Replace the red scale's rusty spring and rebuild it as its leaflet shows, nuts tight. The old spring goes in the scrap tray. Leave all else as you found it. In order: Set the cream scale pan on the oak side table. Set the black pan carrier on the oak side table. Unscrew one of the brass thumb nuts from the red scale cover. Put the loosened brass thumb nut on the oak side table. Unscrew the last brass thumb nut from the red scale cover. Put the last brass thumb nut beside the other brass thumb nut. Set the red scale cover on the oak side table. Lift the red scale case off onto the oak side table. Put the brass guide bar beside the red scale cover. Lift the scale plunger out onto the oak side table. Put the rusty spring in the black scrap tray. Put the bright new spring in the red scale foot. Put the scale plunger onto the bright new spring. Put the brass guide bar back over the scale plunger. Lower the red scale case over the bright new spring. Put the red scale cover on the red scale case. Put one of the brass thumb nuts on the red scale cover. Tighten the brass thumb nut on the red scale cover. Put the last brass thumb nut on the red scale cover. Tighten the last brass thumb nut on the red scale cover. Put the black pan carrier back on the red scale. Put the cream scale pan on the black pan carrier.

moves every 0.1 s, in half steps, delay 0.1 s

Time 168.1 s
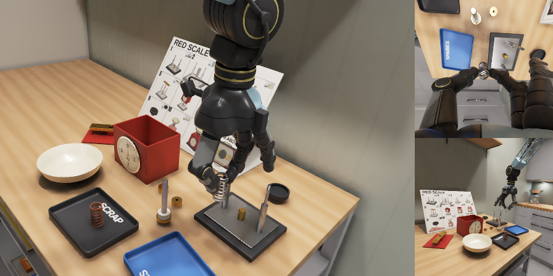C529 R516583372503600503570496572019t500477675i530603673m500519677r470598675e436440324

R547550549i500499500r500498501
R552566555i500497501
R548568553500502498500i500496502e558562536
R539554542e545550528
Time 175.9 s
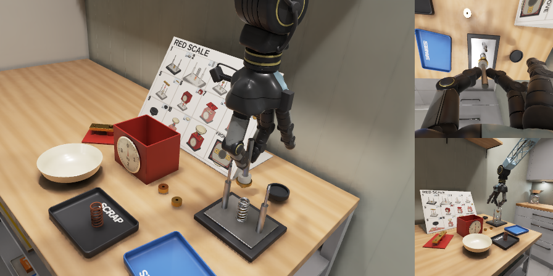C529 R529583387505600505569494572006t500484676i530598675m500513678r470603673e444448331

hold
R500498498
hold
R500502500
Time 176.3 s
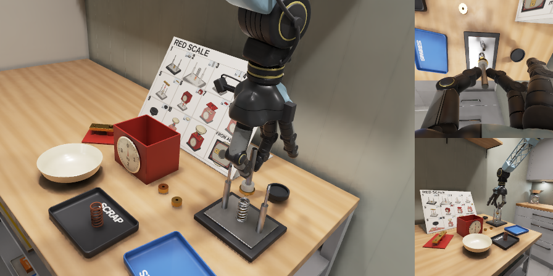C529 R530586387505600505570493571006t500484676i530598675m500513678r470603673e447451332

R498510500500500504500
R496520500501500506500
R498524500
R498520500
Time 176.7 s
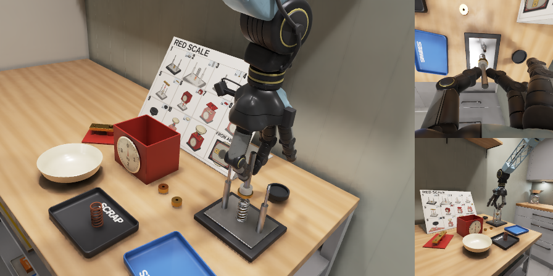C529 R530589387503600505570495571006t500484676i530598675m500513678r470603673e448452332

R498516500
R498514500
R500510500
hold
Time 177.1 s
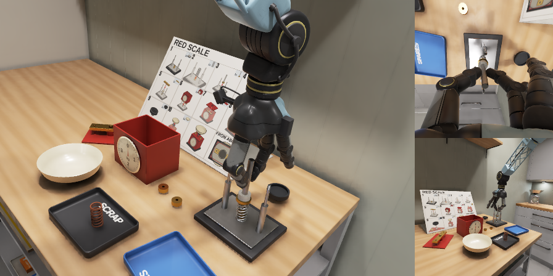C529 R530593387502600505570495571006t500484676i530598675m500513678r470603673e450454333

hold
hold
R500500500500498500500t500506498m500492497r500503499
Rt500499500m500499500r500501500
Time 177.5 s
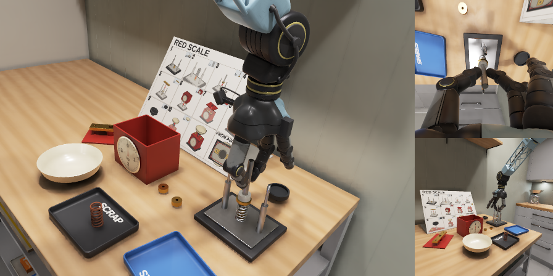C529 R530593387503600505570495571006t500484676i530598675m500513678r470603673e450454333

Rm500501500
Rt500499500
Rt500499500m500501500
Rt500499500i500502499m500501500r500502499
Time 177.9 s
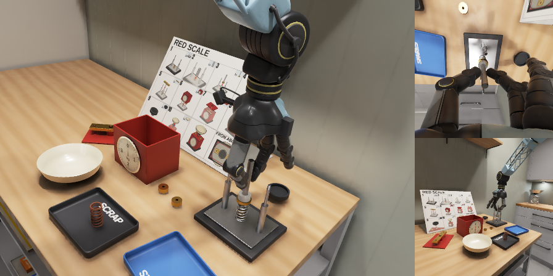C529 R530593387503600505569495572010t500482676i530598675m500515678r470602674e450454333

Rt500495500i500505497m500505500r500505497
Rt500492500i500515491m500507500r500513491
Rt500494500i500519487r500509494
Rt500497500i500518487r500513490
R500494500i500513490m500501500r500508493
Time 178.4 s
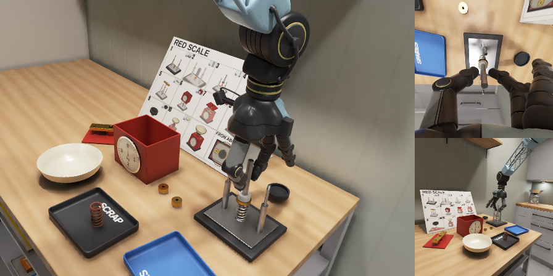C529 R530593387503600505569495572022t500476676i530610668m500521678r470610669e450454333

R500468500t500497500i500508494m500504500r500506495
R500438500t500493500i500504496m500507500r500505496
R498414500i500502498r500506495
R494410505r500504497
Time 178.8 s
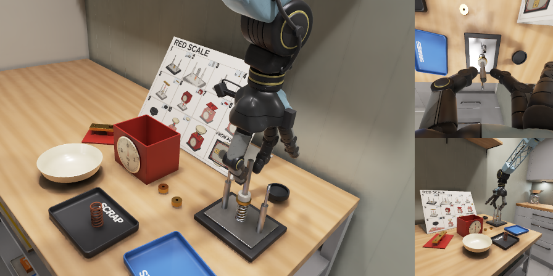C529 R530586387503600505569495572029t500473676i530624658m500525678r470614666e448451332

R486432516498496502500i500505496r500505496
R471462529498492502500r500505496
R449494549500486500500i500503497r500505496
R433510567500484500500r500505495
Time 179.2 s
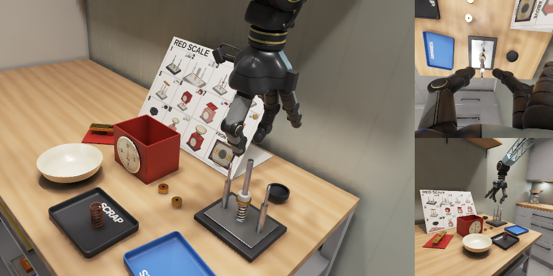C529 R527573390502600505568495574037t500469676i530624657m500529678r470619662e442446331

R419516577500482500500r500505496
R420520579498480500500
R419520577500480500500r500505496
R420520579500480500500r500502498
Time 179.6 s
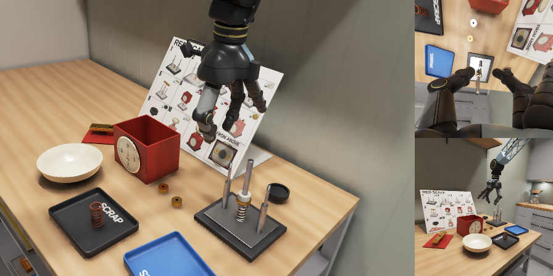C529 R512575405502600505558495582037t500468676i530625657m500529678r470623659e436445336

R420520579500480500500
R420520579500480500500e485506534
R418518579500480500500r500502498e487508533
R419518577500480500500
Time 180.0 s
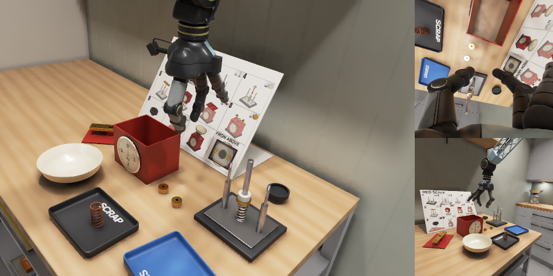C529 R495580421501600505545495589037t500468676i530625657m500529678r470623659e433446344

R420518579500480500500
R420520579500480500500
R420520579500480500500
R420520579500480500500
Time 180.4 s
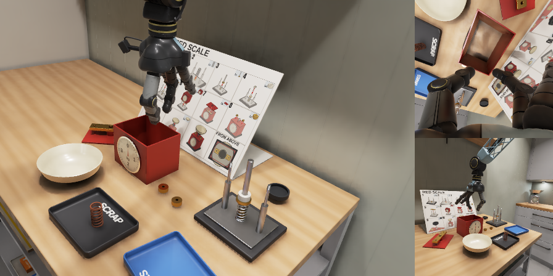C529 R478583437501600504532496595037t500468676i530625657m500529678r470623659e429448352

R420518579502480500500
R421518576502480500500
R429518568500482500500
R436520561500486500500
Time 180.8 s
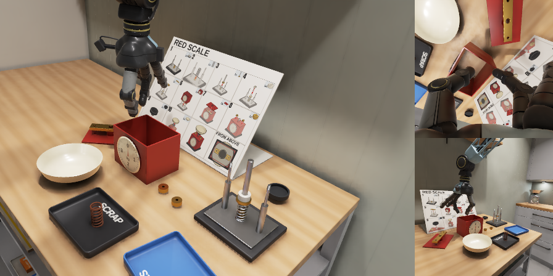C529 R462587453501600504518496598037t500468676i530625657m500529678r470623659e425452362

R445534554500488500500
R451552549502488500500
R449570549502486500500
R445574552502486500500
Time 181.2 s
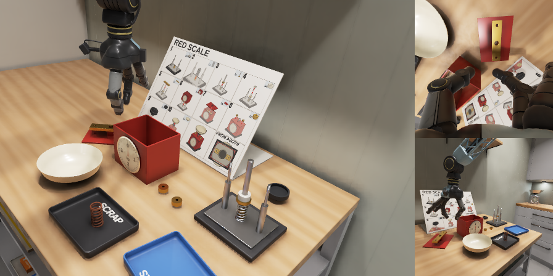C529 R450594464500600504509496600037t500468676i530625657m500529678r470623659e422458371

R451564547500488500500
R461552536500490500500
R480528520
R493510507
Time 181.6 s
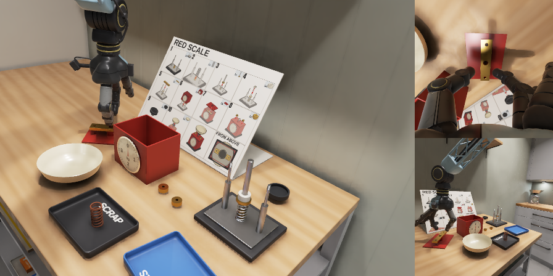C529 R440608474500600503500497600038t500468676i530625657m500529678r470623659e421468382

hold
hold
R500516500
R500532498
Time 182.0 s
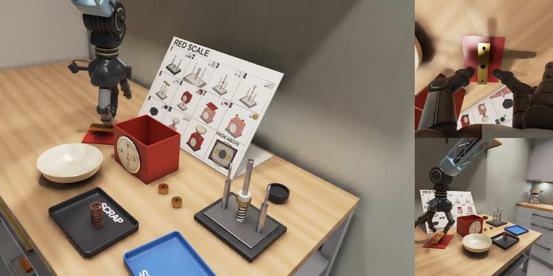C529 R439609475500600504499496600038t500468676i530625657m500529678r470623659e421469382

R500538498
R500530500t500502500m500498500r500502498
R500522500t500506500m500495500
R502518500t500509500m500491500
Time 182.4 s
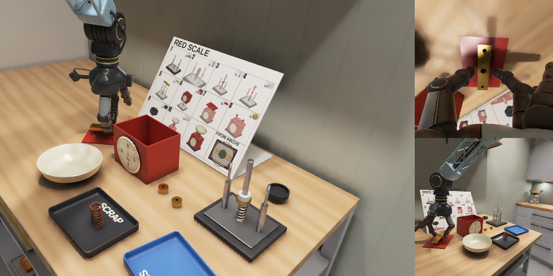C529 R439616475500600504499496600037t500469676i530625657m500529678r470622659e421472385

Rt500511500m500489500
R500502500t500504499i500499501m500494498r500502498
Rt500507497i500493506m500489495r500499501
Rt500512494m500481491r500495504
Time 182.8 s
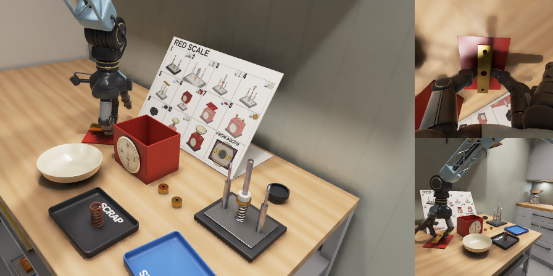C529 R439618475500600504499496600024t500475677i530625657m500523679r470621660e422474386

Rt500513495i500492506m500480492r500492506
Rt500515495i500492506m500479492r500491506
Ri500492506r500492506
Ri500492505r500492505
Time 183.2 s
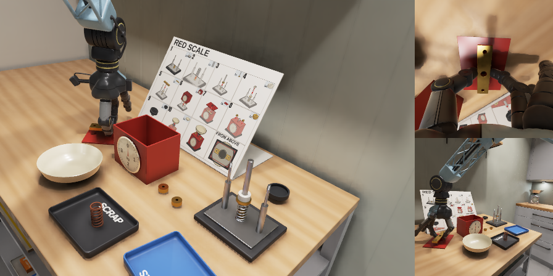C529 R439618475500600504499496600022t500476675i530616664m500521677r470614666e422474386

Rt500514495i500492505r500492505
R502496500i500492505r500495503
Ri500492505r500494503
Ri500492505r500495503
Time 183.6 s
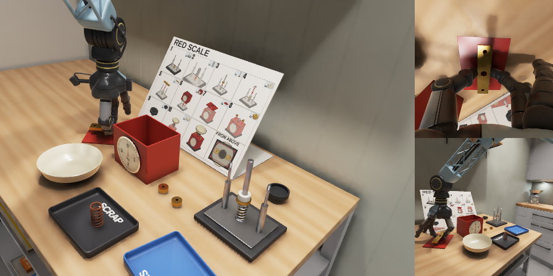C529 R439618475500600504499496600022t500476675i530606670m500521677r470605672e422474386

Ri500493504
Rr500496502
R500488500
R500470500
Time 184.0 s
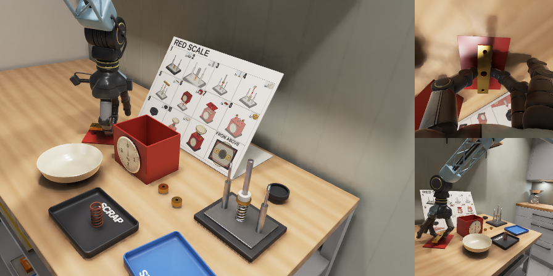C529 R439618475500600504499496600022t500476675i530598675m500521677r470600674e422474386

R505446493
R516424482500504500500i500499500r500498500e502454460
R531410469500508500500e505444447
R542406458500512500500i500499500r500498501e504442441
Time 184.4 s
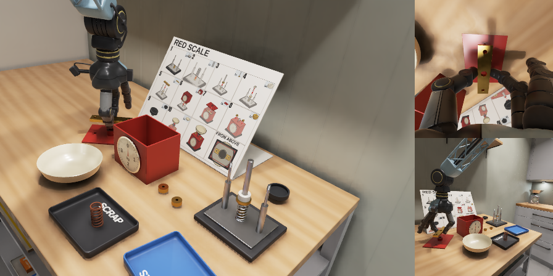C529 R440608474500600504500496600022t500476675i530597676m500522677r470597675e421468381

R553416448500512500500i500498500r500499501
R562432439498514500500
R571452432498516500500
R577470426498520500500
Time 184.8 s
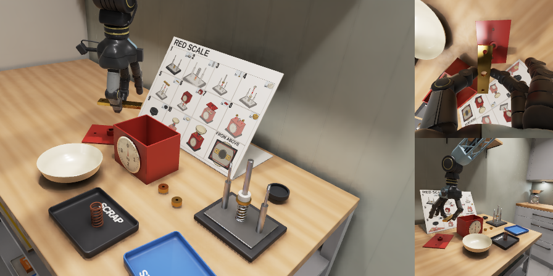C529 R451591463501600505508495600022t500476675i530594676m500522677r470595676e422457369

R580478421500522500500
R582480421500520500500
R582480421500520502500
R580482421498520502500
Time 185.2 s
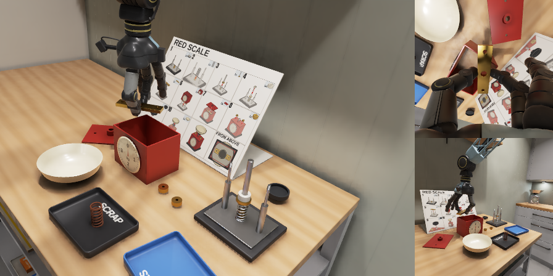C529 R467586448501600505523495597022t500476675i530594676m500522677r470595677e426451359

R582482419498520500500
R580480421498520500500
R582480419500520500500
R582480421500520500500
